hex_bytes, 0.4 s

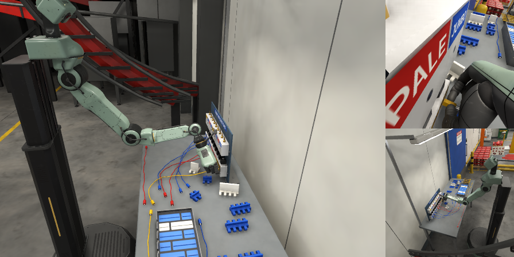R 140 827 1204, 37 90 23, 15 19 -97, 0, tips 20 43 129, 25 67 132, 8 54 76, -13 52 67. Base. Camera 885, 0 43 90, 100 -1 0

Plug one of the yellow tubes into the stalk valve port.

78C7FA7A8800800800FC57DD73D8557DF8C4871800800800800800800800800800
